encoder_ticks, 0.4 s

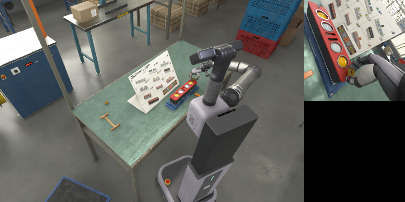R joints 123 74 44 103 -67 -41 -30, 489 -260 895, -1 -1 -100, 72 69 -1, 20, tips 12 22 104, 20 53 105, 5 55 105, -8 35 48. Torso joints 745. Base. Camera -434 549 1915, 61 -30 -74, -42 -91 1
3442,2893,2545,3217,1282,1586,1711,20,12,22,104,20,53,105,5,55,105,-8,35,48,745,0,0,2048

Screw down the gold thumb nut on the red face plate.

3506,2906,2488,3370,755,1551,2545,5,13,36,100,18,45,103,5,49,103,-8,35,48,745,0,0,2048
